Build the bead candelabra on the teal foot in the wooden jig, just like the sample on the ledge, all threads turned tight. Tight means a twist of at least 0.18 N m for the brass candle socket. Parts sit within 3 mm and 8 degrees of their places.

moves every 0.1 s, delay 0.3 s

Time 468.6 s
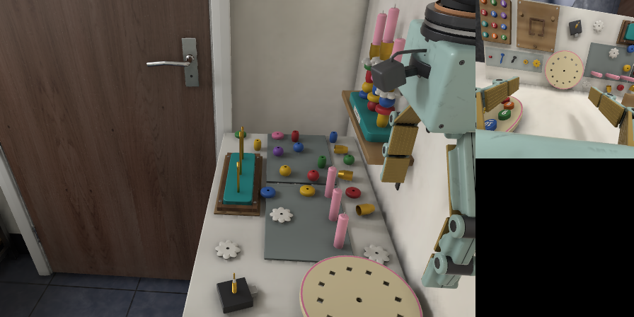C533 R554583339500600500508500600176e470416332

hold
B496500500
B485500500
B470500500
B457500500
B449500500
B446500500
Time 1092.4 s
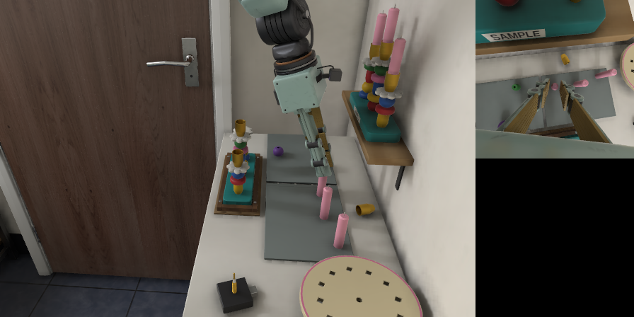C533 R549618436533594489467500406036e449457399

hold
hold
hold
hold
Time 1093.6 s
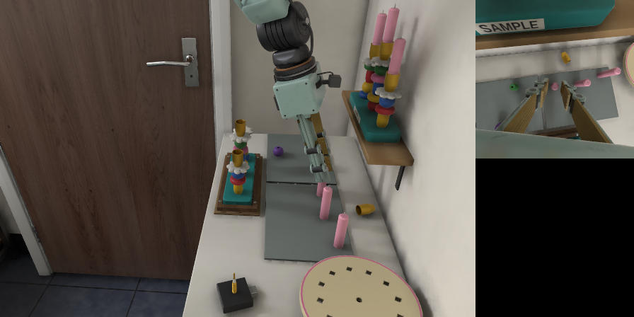C533 R550628436532594488467500406036e453464401

hold
hold
hold
hold
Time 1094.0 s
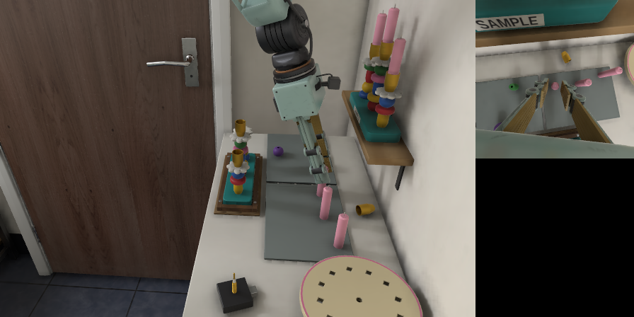C533 R549628436532594488467500406027e453464401

hold
R500500500500500500493
R500500500500500500504
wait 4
R500491500
R500484500
R499490500
R500504500
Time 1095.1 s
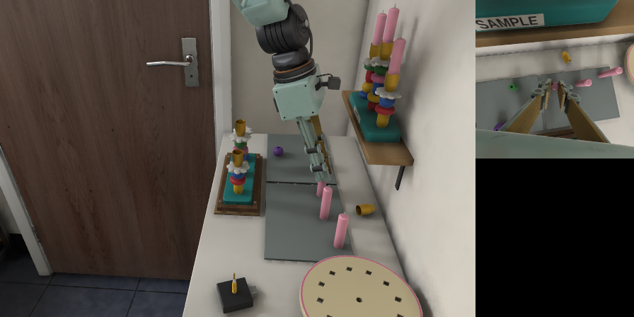C533 R549628436532594488467500406018e452463401

R501512500
R500510500
R500506500
R500502500
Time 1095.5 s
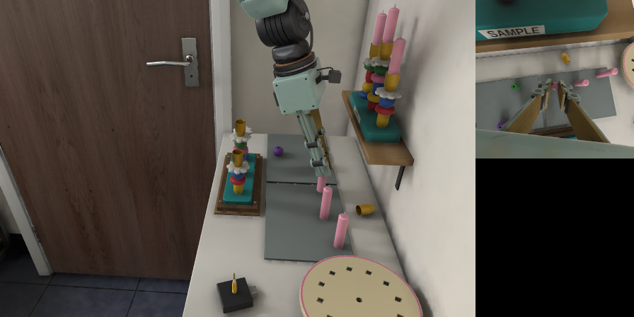C533 R549626436532594488467499406018e452463401

hold
hold
R500500500500500500511
hold
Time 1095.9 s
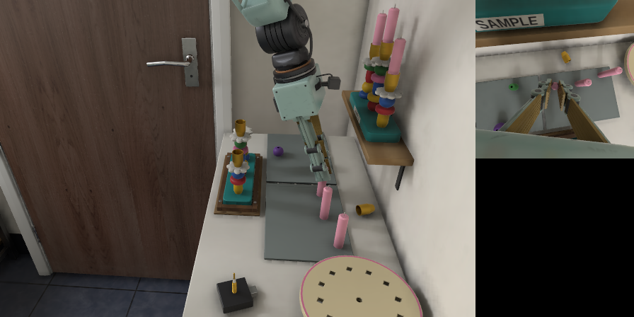C533 R549628436532594488467500406018e453464401

hold
hold
hold
hold
hold
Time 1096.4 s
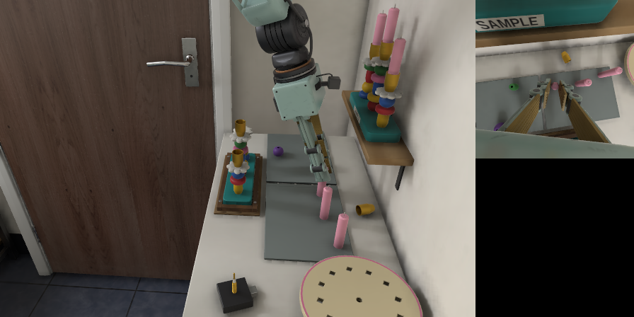C533 R549628436532594488467500406030e453464401

hold
R500483500
R500468500500500500506
R499467500
R500481500
R500493500
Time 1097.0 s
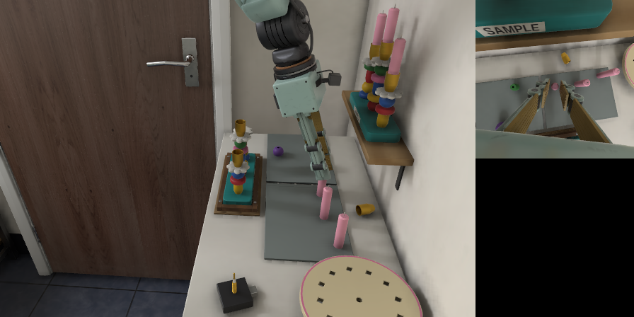C533 R549619436533594489467500406035e450460400

R500496500
hold
hold
hold
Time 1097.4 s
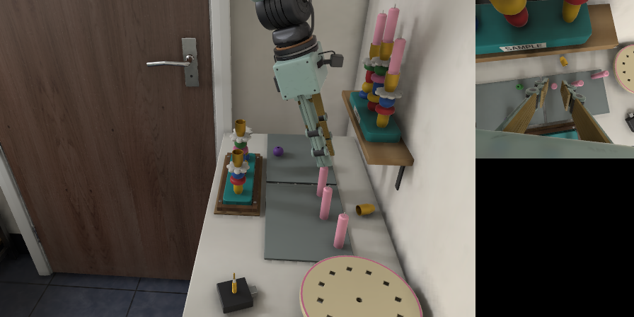C533 R549616436532594489467500406036e449456399

hold
R500516500
R500530500
R501533500
R500522499
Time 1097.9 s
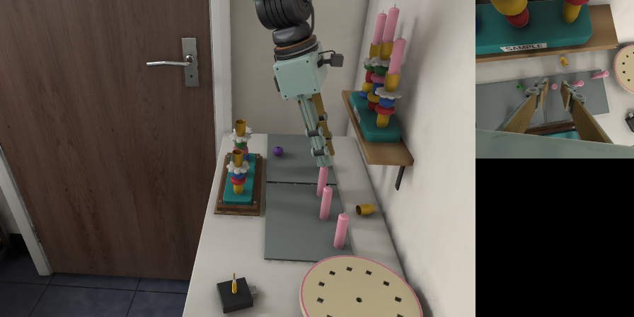C533 R549617436532594488467500406036e449458399

R500510500
hold
hold
R500499500501500500478
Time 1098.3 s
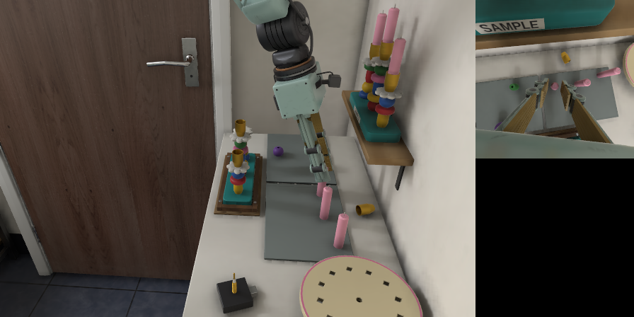C533 R550628436532594488467500406036e453464401

hold
hold
hold
hold
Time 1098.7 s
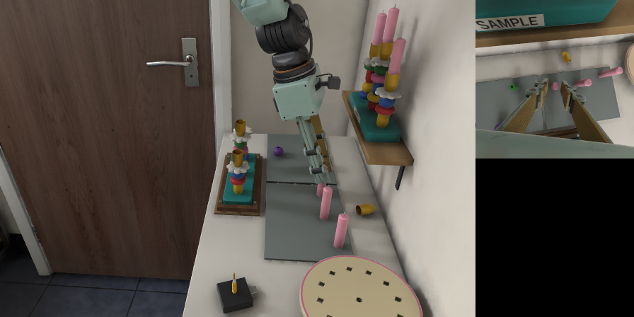C533 R549628436532594489467500406028e453464401

hold
R500501500500500500493
R500501500500500500504
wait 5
R500492500
R500485500
R499489500
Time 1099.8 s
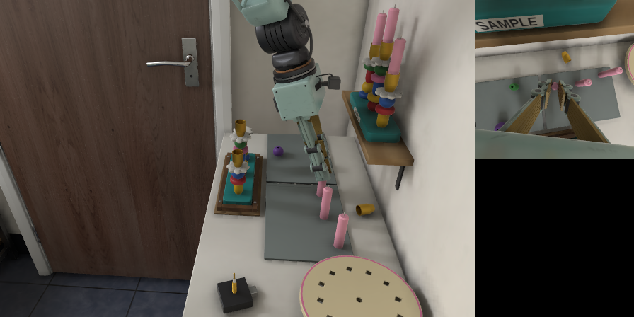C533 R549628436532594489467500406018e453464401

R500503500
R501511500
R501510500
R500506500
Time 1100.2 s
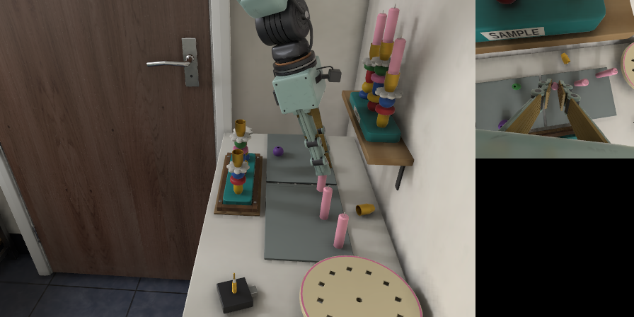C533 R549625436532594489467500406018e452462400

hold
hold
hold
R500500500500500500511
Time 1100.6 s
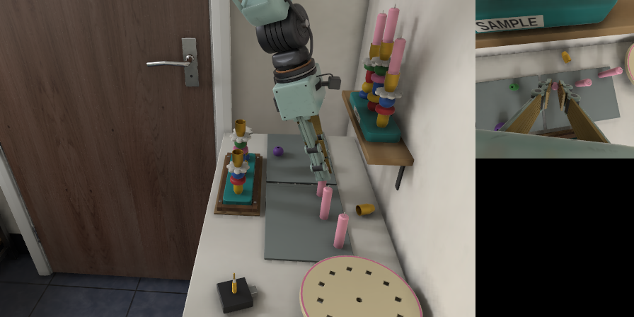C533 R549628436532594489467500406018e453464401

hold
hold
hold
hold
hold
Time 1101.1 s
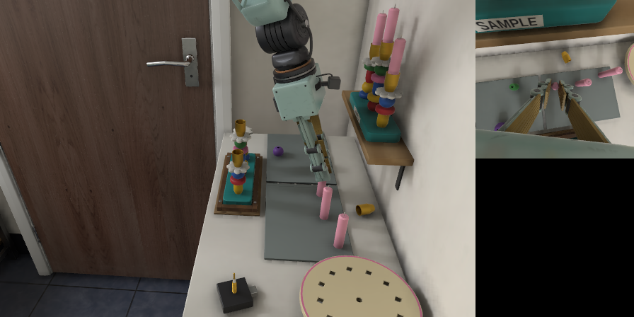C533 R549628436532594489467500406030e453464401

hold
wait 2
R500483500
R500468500500500500506
R499467499
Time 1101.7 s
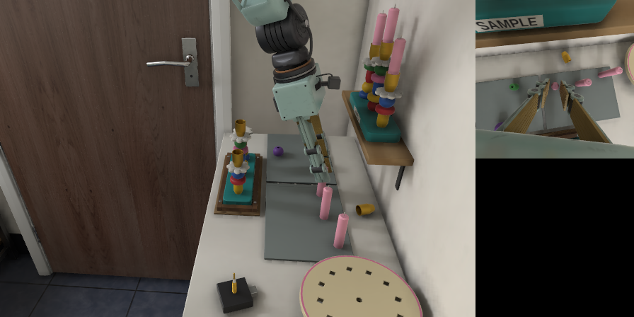C533 R549628436532594489467500406030e453463401

R500481500
R500493500
hold
hold
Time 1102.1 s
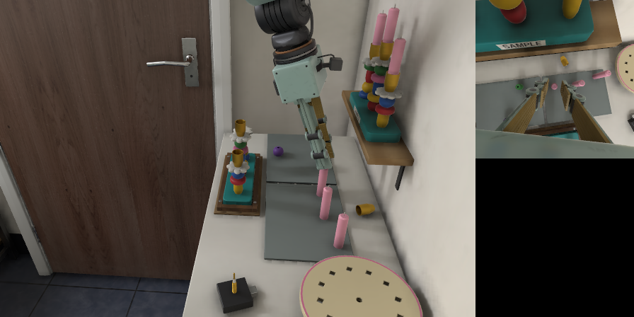C533 R549617436533594489467501406036e449456399

hold
hold
hold
R500516500
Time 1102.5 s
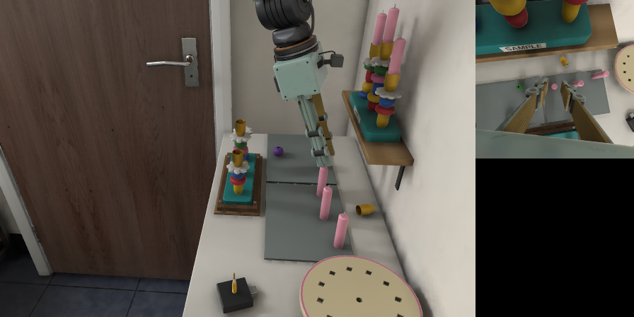C533 R549616436532594489467500406036e449456399

R500530500
R501533500
R500522500
R500510500500500500500
hold
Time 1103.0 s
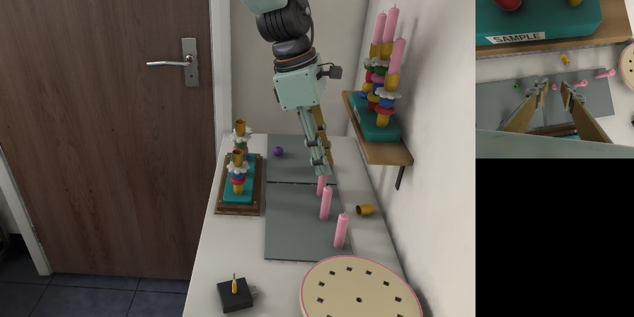C533 R549626436532594489467500406036e452462401

R500500500
R500499500500500500478
hold
hold
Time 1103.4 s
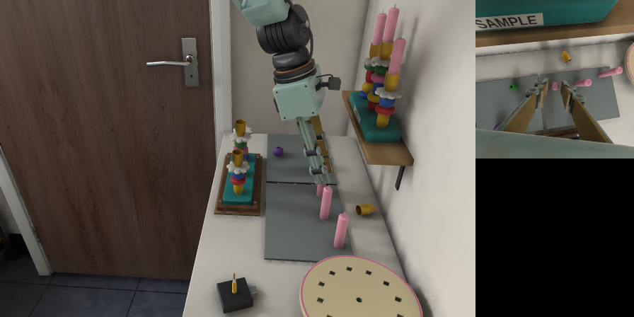C533 R549628436532594489467500406036e453464401

hold
hold
hold
R500500500500500500493
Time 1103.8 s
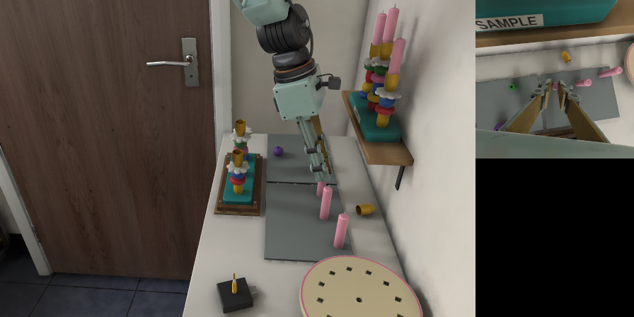C533 R549628436532594489467500406018e453464401

R500500500500500500504
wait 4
R500491500
R500484500
R499490500
R501504500500500500500
R501512500
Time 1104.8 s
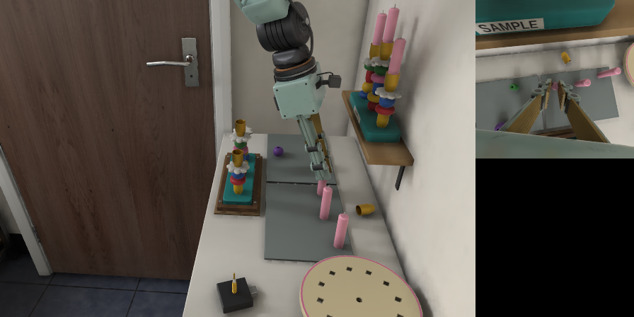C533 R549624436532594489467500406018e452462401

R500510500
R500506501
hold
hold
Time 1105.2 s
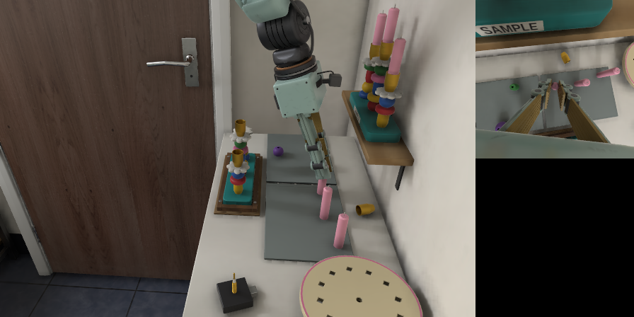C533 R549627436532594489467500406018e453464401

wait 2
R500500499500500500511
hold
R500500500
hold
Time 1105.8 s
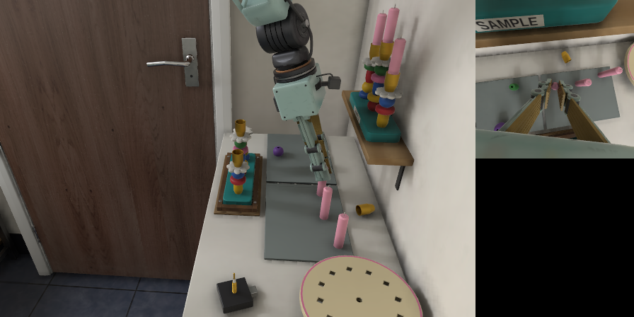C533 R549628436532594489467500406018e453464401

hold
hold
hold
hold
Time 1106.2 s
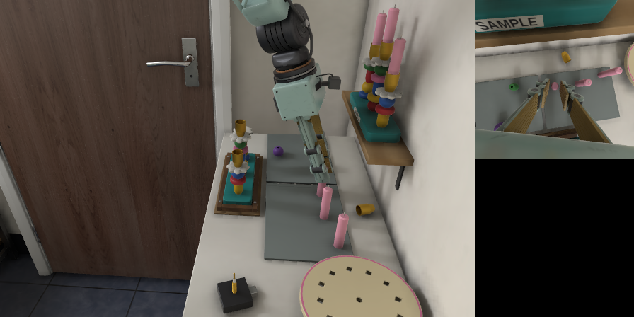C533 R549628436532594489467500406030e453464401

hold
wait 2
R500483500
R500468500500500500506
R499467500
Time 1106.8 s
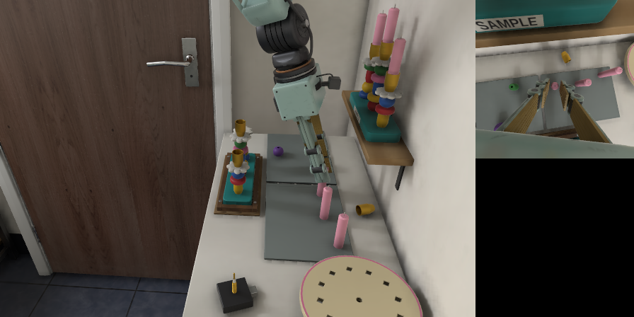C533 R549628436532594489467500406030e453464401

R500481500
R500493500
hold
hold
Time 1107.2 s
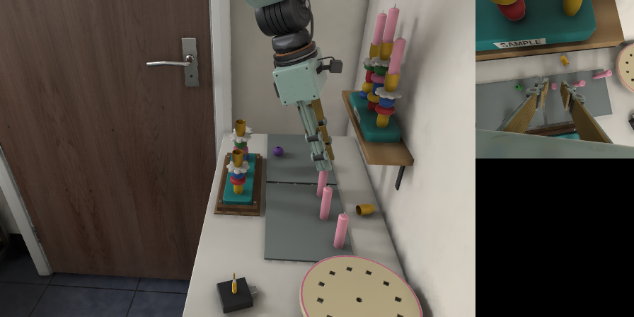C533 R549617436532594489467500406036e449457399

hold
hold
hold
R500515500
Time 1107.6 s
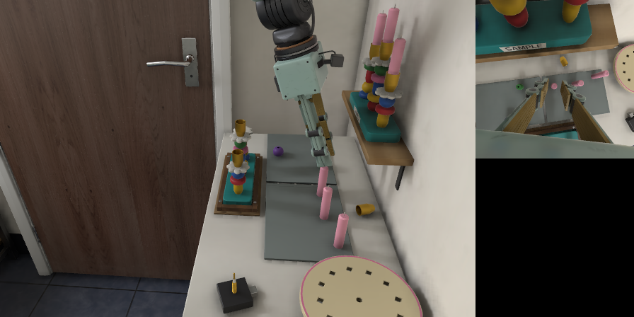C533 R549616436532594489467500406036e449457399

R500529500
R501533500
R500523500
R500510500
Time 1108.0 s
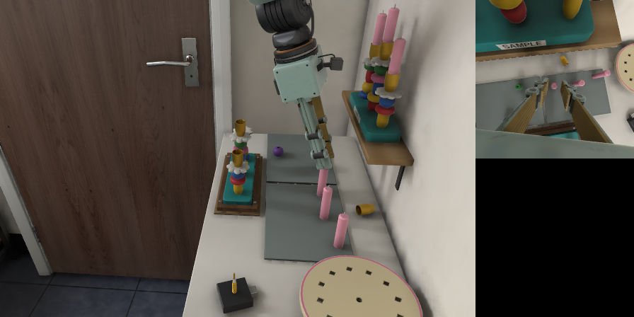C533 R549622436532594489467500406036e451460400

R500504500
hold
R500500500500500500478
hold
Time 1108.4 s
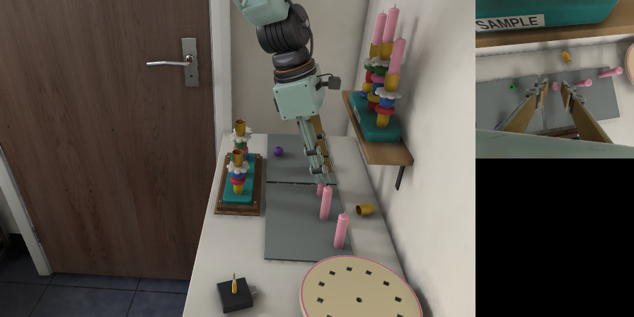C533 R550628436532594489467500406036e453464401

hold
hold
hold
hold
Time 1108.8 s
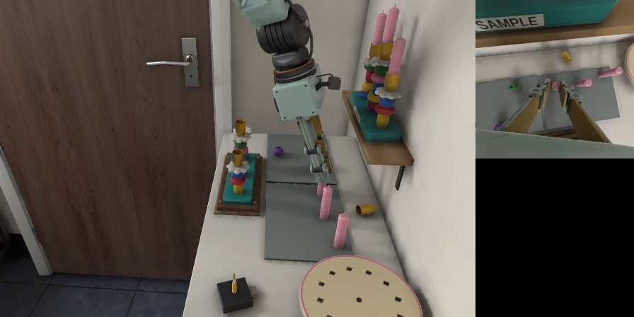C533 R550628436532594488467500406019e453464401

R500500500500500500493
R500500500500500500504
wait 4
R500491500
R500484500
R499490500
R500504500
R501511500
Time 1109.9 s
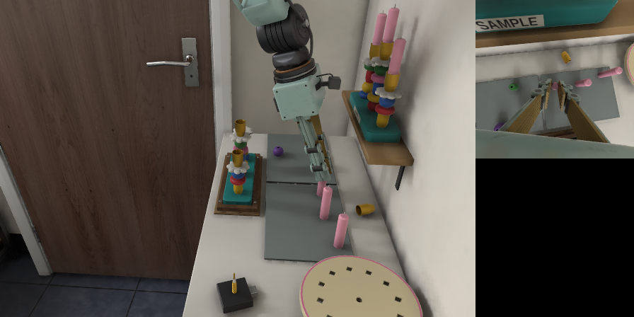C533 R550626436532594489467500406018e452462401

R500510500
hold
R500503500
hold
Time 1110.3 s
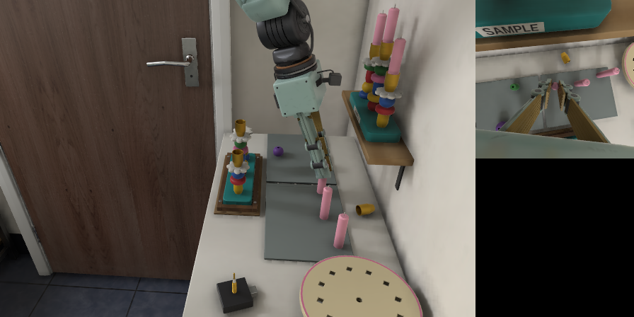C533 R549627436532594488467500406018e453464401

hold
R500500500500500500511
hold
hold
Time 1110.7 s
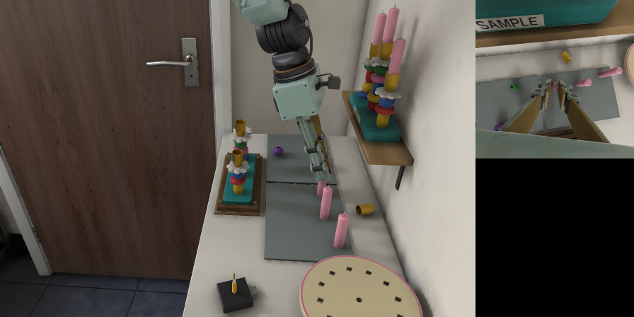C533 R549628436532594488467500406018e453464401

hold
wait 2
R500483500
R499467500500500500506
R499466500
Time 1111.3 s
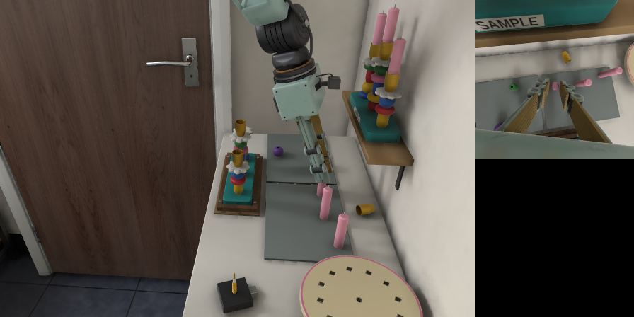C533 R549628436532594488467500406030e453464401

R500481500
R500494500
hold
hold
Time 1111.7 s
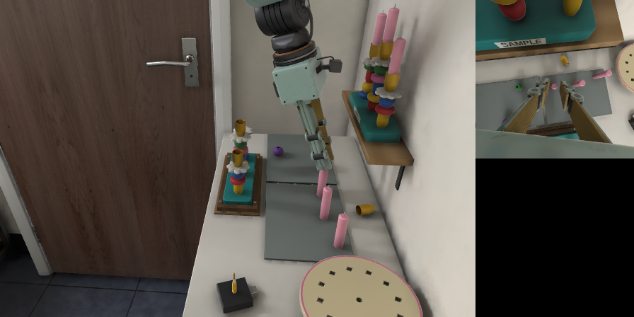C533 R549617436532594489467500406036e449457399

hold
hold
hold
R501515500
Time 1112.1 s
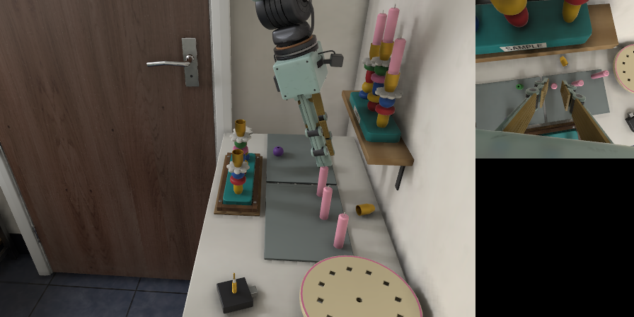C533 R549616436532594488467500406036e449456399

R501529500
R501533500
R500522500
R500510500
hold
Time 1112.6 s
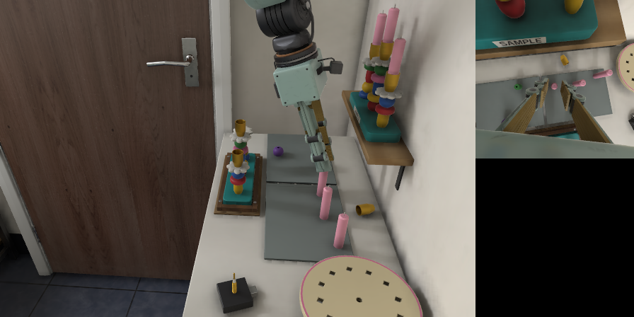C533 R550624436532594488467499406036e452462401

hold
R500499500500500500478
hold
hold
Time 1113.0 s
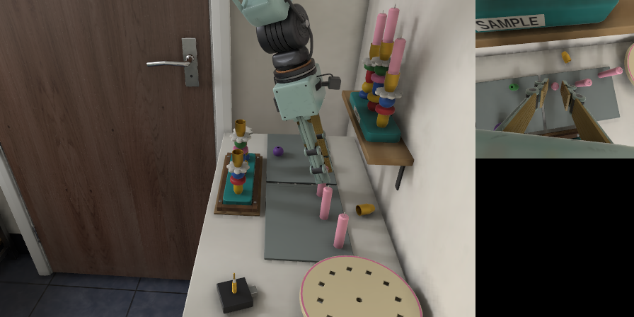C533 R550628436532594488467500406036e453464401

hold
hold
hold
R500500500500500500493
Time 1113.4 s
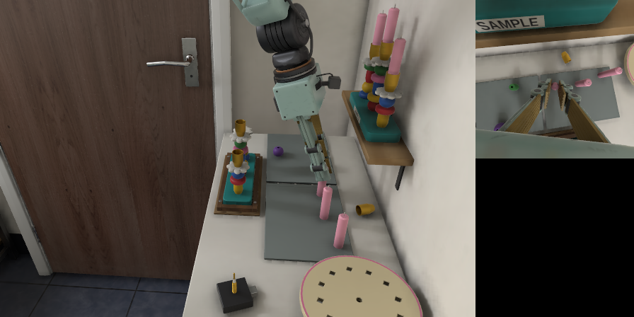C533 R550628436532594488467500406019e453464401

R500500500500500500504
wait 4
R500493500
R500487500
R499491499
R500502499
R501509500
R500509500
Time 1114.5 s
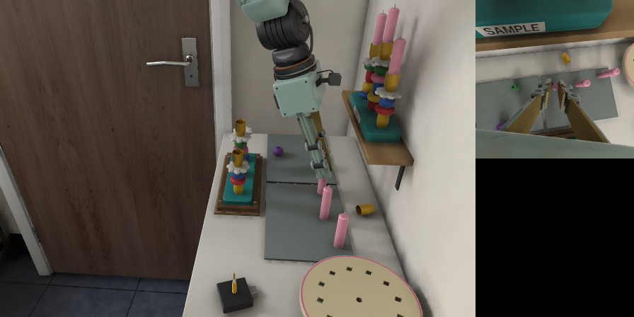C533 R549624436532594488467500406018e452462401

R500506500
hold
hold
hold
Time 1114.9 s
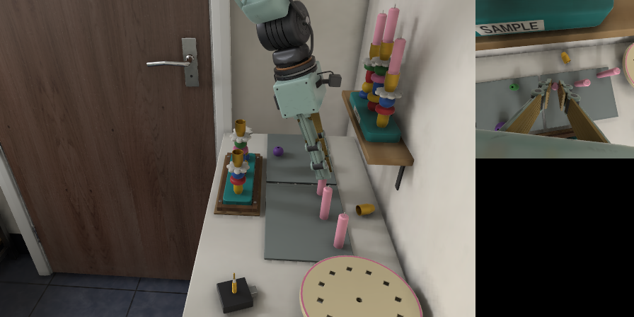C533 R550628436532594488467500406018e453464401

R500500500500500500511
hold
hold
hold
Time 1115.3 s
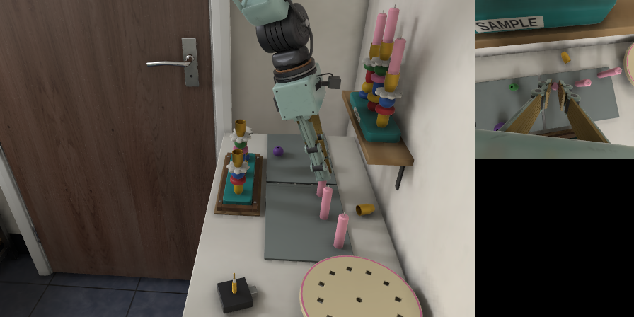C533 R550628436532594488467500406019e453464401

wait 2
R500484500
R499468500500500500506
R499467500
R500481501
